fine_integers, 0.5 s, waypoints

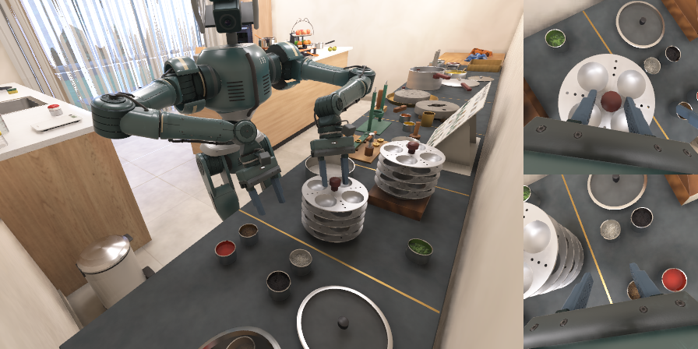R 468 -181 908, 46 4 -88, 8 -100 0, 64. L 534 -4 942, 41 -24 -88, -50 -87 0, 48. Base. Camera 925 -500 1350, -72 46 -52, 58 81 -7
46772,-18066,90833,-30261,-1233,-7493,6389,53441,-437,94157,28275,-7566,7195,4778,0,0,0

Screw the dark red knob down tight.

46800,-18037,90844,-30261,-1233,-7494,6389,53516,-455,96660,28764,-7705,5945,4778,1,1,0
